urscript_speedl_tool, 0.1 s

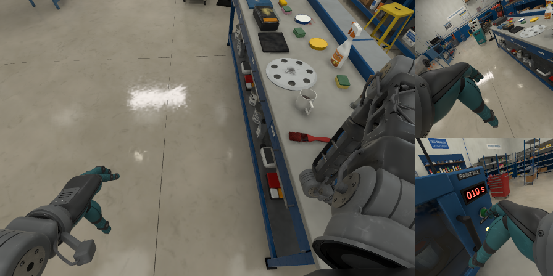R 539 723 203, 73 63 26, 43 -13 -89, 96, tips 15 -16 120, 21 110 122, 4 111 123, -13 111 119. L -221 457 133, 9 99 10, 10 9 -99, 96, tips 15 12 123, 21 -106 124, 4 -106 125, -13 -107 122. Base. Camera 1795, 0 83 55, 100 0 0

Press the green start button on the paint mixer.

speedl(in_tool([-0.089, -0.020, -0.185, 0.00, 0.00, 0.00]), a=5) # right
rq_move(0) # right
set_thumb([0.000, 0.000, 0.000]) # right
set_index([0.000, 0.000, 0.000]) # right
set_middle([0.000, 0.000, 0.000]) # right
set_ring([0.000, 0.000, 0.000]) # right
speedl(in_tool([0.000, 0.000, 0.000, 0.00, 0.00, 0.00]), a=5) # left
rq_move(0) # left
set_thumb([0.000, 0.000, 0.000]) # left
set_index([0.000, 0.000, 0.000]) # left
set_middle([0.000, 0.000, 0.000]) # left
set_ring([0.000, 0.000, 0.000]) # left
set_base([0.000, 0.000, 0.00])
